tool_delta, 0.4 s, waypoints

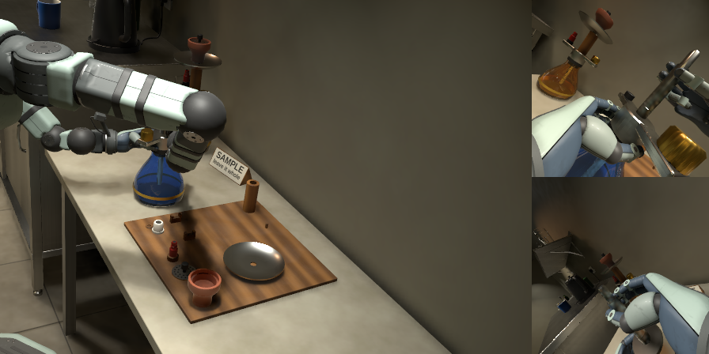R -170 569 1396, -76 0 65, 65 0 76, 11, tips 13 27 103, 21 50 105, 5 50 105, -8 36 47. L -170 678 1396, 92 0 -40, -40 1 -92, 50, tips 14 -7 104, 18 -70 105, 5 -70 105, -10 -67 102. Base. Camera 834, 7 46 88, 99 -15 0

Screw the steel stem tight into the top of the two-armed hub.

R498502491500500499535t499483501i498516500m500517500r500498507 L494500499501498499486t500463491i498521496m500512498r500506499 B500500500
